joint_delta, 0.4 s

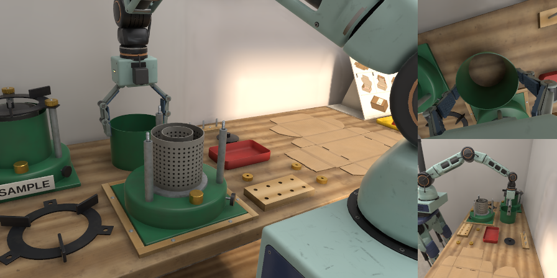R joints -19 57 -16 64 15 62 1, 657 112 84, 0 -1 -100, 1 -100 1, 134. Torso joints 407. Base. Camera -112 361 398, 79 -48 -39, -50 -87 5

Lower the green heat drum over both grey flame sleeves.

R499482499512497505499488 B500500500
